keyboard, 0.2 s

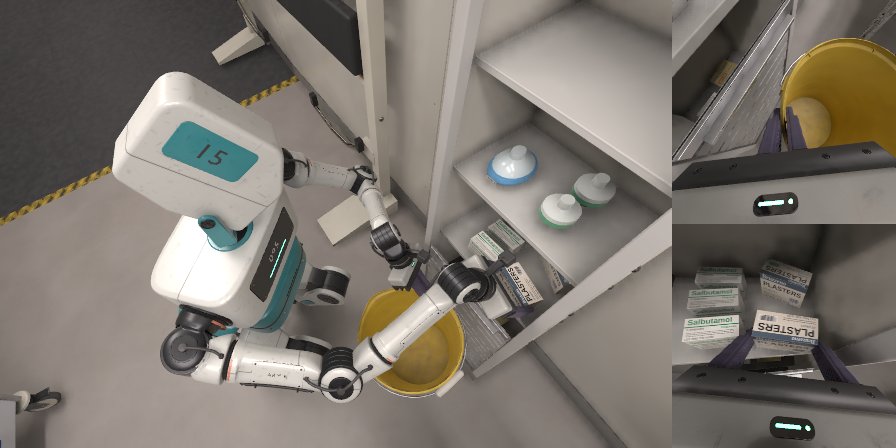R 297 843 292, 63 75 19, 29 0 -96, 99. L 118 982 329, 44 83 -36, -45 -14 -88, 9. Camera 1549, -13 85 52, 99 16 0

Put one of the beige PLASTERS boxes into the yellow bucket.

R> x3 L> x9
